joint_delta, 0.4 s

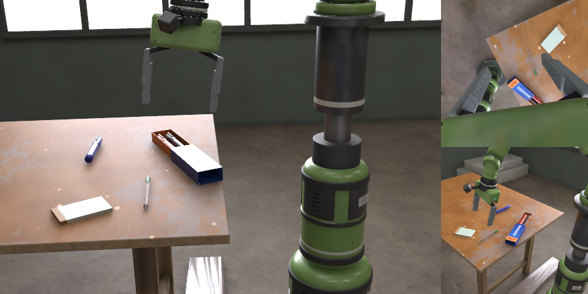R joints -40 45 107 -5 20 129, 343 286 215, 14 12 -98, 99 -10 13, 104. Camera 294 1181 457, -2 -94 -34, -100 3 -2

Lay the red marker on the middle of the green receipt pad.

R510504502494505452492
